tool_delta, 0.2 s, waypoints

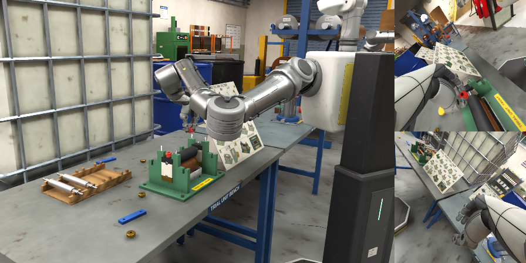R 807 189 1768, 0 100 0, -99 0 17, 34, tips 14 26 134, 25 76 136, 7 76 136, -11 76 131. L -24 323 1252, 3 100 1, -54 3 -84, 12, tips 16 -36 134, 26 -66 135, 7 -63 135, -11 -47 60. Base. Camera 539, 1 26 97, 100 -2 0

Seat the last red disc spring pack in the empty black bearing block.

R500500500500500500499t500500500m500499500 L495449512502499500488t500485495i498510497m500505498r500500500 B500500500
